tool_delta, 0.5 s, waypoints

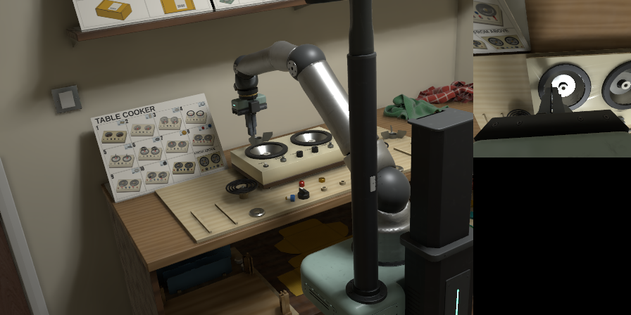R -7 534 1604, 0 100 0, 88 0 47, 2. Base. Camera 690, -4 36 93, 99 11 0

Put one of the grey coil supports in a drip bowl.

R504532518499501504498 B500500500
